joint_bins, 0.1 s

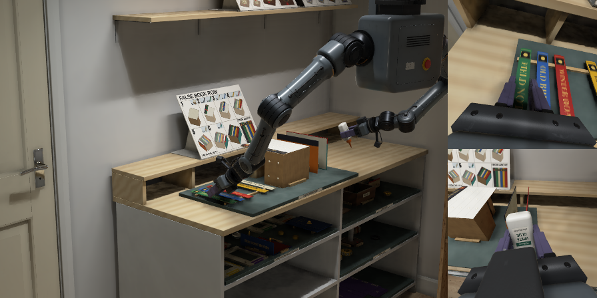R joints 22 60 -92 117 52 -25 32, 422 -210 208, 89 26 -37, 34 -93 16, 43. L joints 14 57 -65 76 17 -20 -101, 497 479 46, 76 13 -64, 17 -99 0, 30. Torso joints 699. Base. Camera -1673 2153 911, 76 -60 -24, -62 -78 0

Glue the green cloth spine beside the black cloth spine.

128 128 128 128 128 128 128 108 128 137 130 143 125 121 130 72 128 128 128 128
